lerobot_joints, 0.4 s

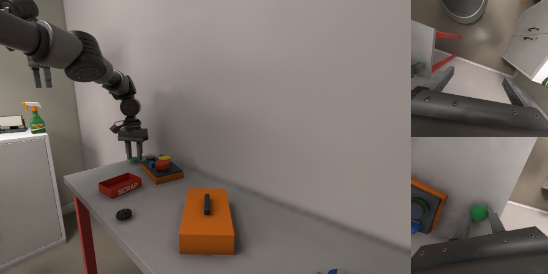R joints 83 -9 -119 33 -68 19 116, 641 -72 24, 0 0 -100, -37 93 0, 37. L joints 129 39 -117 113 -78 27 160, 478 290 316, 0 0 -100, 0 100 0, 110. Torso joints 686. Base. Camera 169 -759 289, 80 56 -22, 57 -82 1
{"right_j1.pos": 83.4, "right_j2.pos": -9.0, "right_j3.pos": -119.2, "right_j4.pos": 33.2, "right_j5.pos": -68.3, "right_j6.pos": 19.3, "right_j7.pos": 116.0, "right_grip.pos": 33, "left_j1.pos": 129.4, "left_j2.pos": 38.6, "left_j3.pos": -116.7, "left_j4.pos": 113.1, "left_j5.pos": -77.8, "left_j6.pos": 27.5, "left_j7.pos": 160.3, "left_grip.pos": 100, "t1.pos": 686.5, "forward.pos": 0.0, "left.pos": 0.0, "turn_left.pos": 0.0}

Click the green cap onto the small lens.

{"right_j1.pos": 90.8, "right_j2.pos": 6.5, "right_j3.pos": -112.2, "right_j4.pos": 55.5, "right_j5.pos": -72.2, "right_j6.pos": 13.3, "right_j7.pos": 119.3, "right_grip.pos": 28, "left_j1.pos": 129.4, "left_j2.pos": 38.5, "left_j3.pos": -116.7, "left_j4.pos": 113.1, "left_j5.pos": -77.8, "left_j6.pos": 27.5, "left_j7.pos": 160.3, "left_grip.pos": 100, "t1.pos": 686.6, "forward.pos": 0.0, "left.pos": 0.0, "turn_left.pos": 0.0}
